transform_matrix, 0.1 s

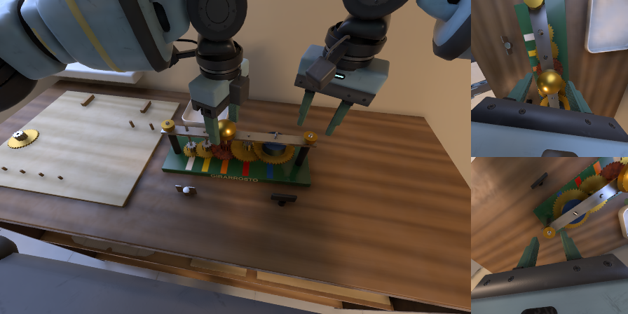R 513 -94 947, 1 0 -100, 34 94 0, 44. L 504 82 918, 0 -1 -100, 94 -34 0, 66. Base. Head 9 52. Camera 220 12 1195, 60 10 -79, 16 -99 0
right matrix: -0.941 0.338 0.005 0.513 0.338 0.941 0.003 -0.094 -0.004 0.004 -1.000 0.947; gripper: 0.044
left matrix: 0.340 0.941 -0.003 0.504 0.941 -0.340 -0.006 0.082 -0.007 -0.001 -1.000 0.918; gripper: 0.066
base: 0.000 0.000 0.000
head: 0.163 0.915

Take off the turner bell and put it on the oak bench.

left matrix: 0.340 0.941 -0.004 0.504 0.940 -0.340 -0.006 0.082 -0.007 -0.001 -1.000 0.918; gripper: 0.033
head: 0.161 0.915
